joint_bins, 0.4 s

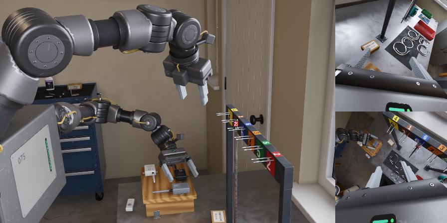R joints 149 -6 -138 69 2 60 -20, 547 94 1413, 12 46 -88, 86 -49 -14, 54. L joints 18 78 -31 94 -40 31 -123, 491 446 990, 44 -72 -54, -79 -60 15, 110. Torso joints 810. Camera 562 -807 1667, -9 95 -31, 100 8 -5

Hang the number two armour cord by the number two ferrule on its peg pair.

123 120 146 124 55 100 128 109 128 128 128 128 128 128 128 255 128
